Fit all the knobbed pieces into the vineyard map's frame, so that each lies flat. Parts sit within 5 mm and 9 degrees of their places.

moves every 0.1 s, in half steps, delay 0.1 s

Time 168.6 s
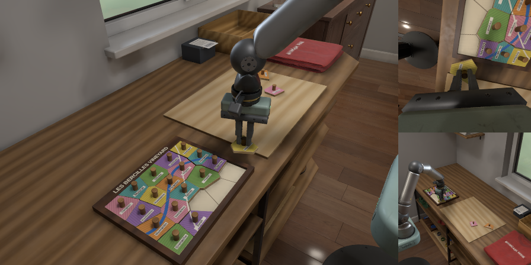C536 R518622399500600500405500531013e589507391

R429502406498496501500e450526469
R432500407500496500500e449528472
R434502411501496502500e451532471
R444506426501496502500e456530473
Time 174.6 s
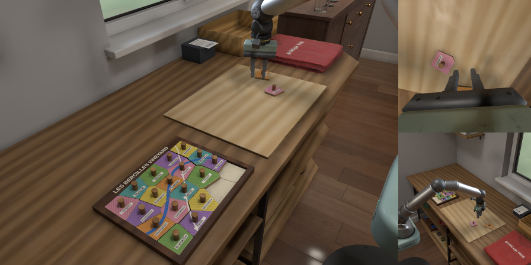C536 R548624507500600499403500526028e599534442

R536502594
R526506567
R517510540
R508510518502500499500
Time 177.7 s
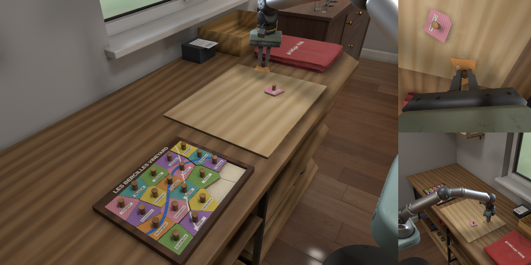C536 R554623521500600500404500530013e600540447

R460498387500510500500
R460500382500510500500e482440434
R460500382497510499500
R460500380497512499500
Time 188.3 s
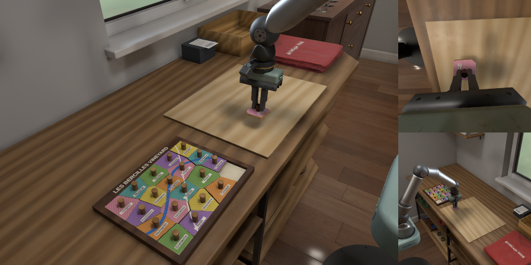C536 R535622439500600500417500556013e597508405

R449500391498490501500
R449498391498490501500
R449500391500492500500
R449500391500492500500
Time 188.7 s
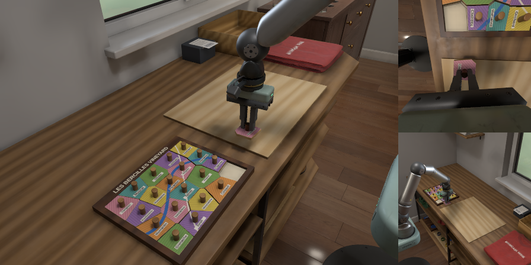C536 R523622414500600500413500550013e593507397

R451502395500490500500
R459506409498492501500
R468512431498492501500
R481522460500494500500
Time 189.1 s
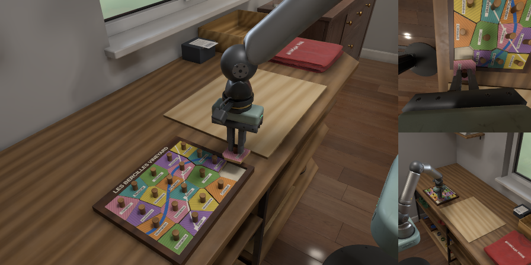C536 R514623393500600500410500544013e586509390

R490530482
R498528494
R500522500
R501512502
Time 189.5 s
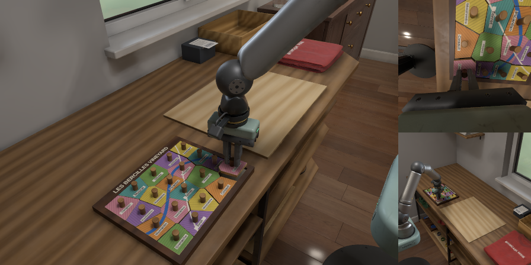C536 R512628389500600500409500542013e581512389

R501504502500498500500
hold
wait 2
R501502502
R501506502
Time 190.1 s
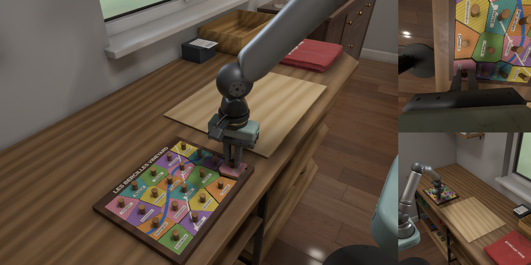C536 R512629389500600500409500542013e580512390

R501510502
R500512500
R502510499502500499500
R503510501
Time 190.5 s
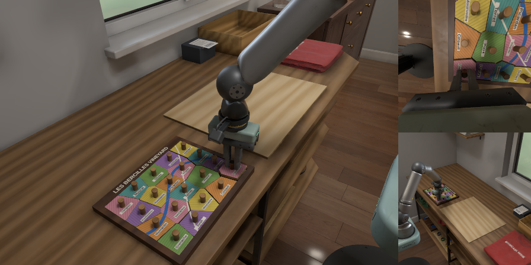C536 R512631390500600500409500542013e580513390

R503508501
hold
R500502500
hold
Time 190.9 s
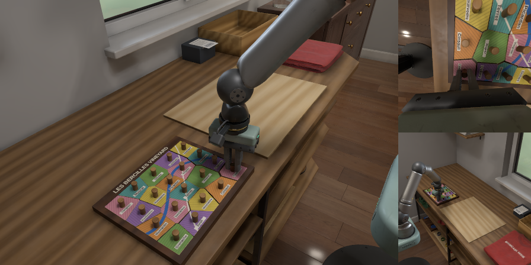C536 R512633390501600501409500542013e579513390

hold
R500502500501500502515
hold
R500500500500500500500
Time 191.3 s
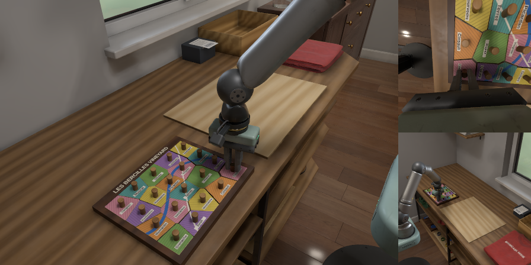C536 R512633390500600501409500542024e579513390

hold
R500492500
R500478500
R504462498
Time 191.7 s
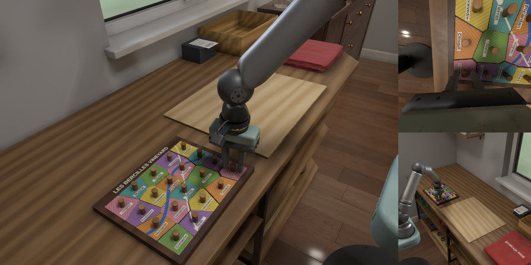C536 R512633390500600501409500542028e579513390

R510448498
R529438496500500500540
R554428494500500500540
R571420489500500500540
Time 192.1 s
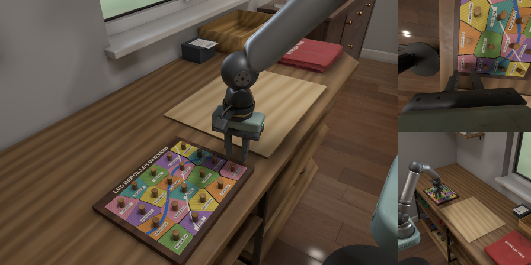C536 R515622389500600501409500542032e587508388

R578414489500500500540
R568426491499500498538
R548450495
R526474495
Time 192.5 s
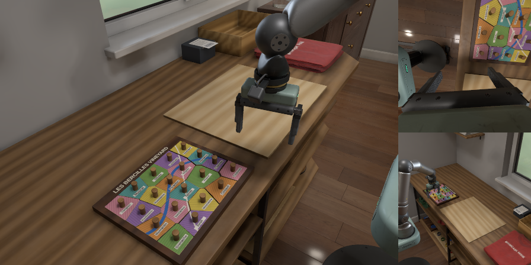C536 R531604387499600501409499542110e608498381

R510490498
hold
hold
hold
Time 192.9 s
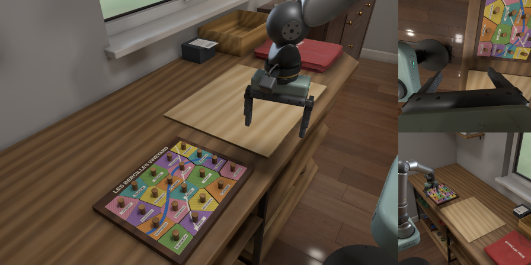C536 R534601386500600501409500542110e612497379

hold
hold
hold
hold
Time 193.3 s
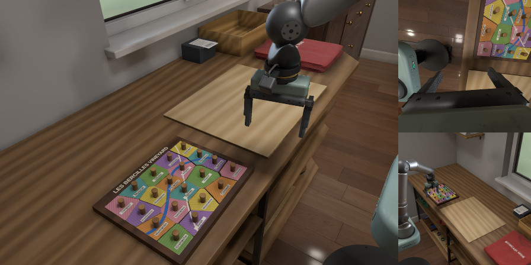C536 R534601386500600501409500542110e612497379

hold
hold
hold
hold
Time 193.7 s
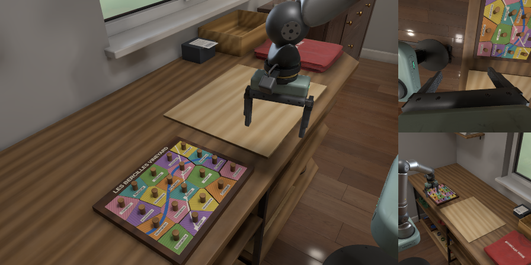C536 R534601387500600501409500542110e612497379

done
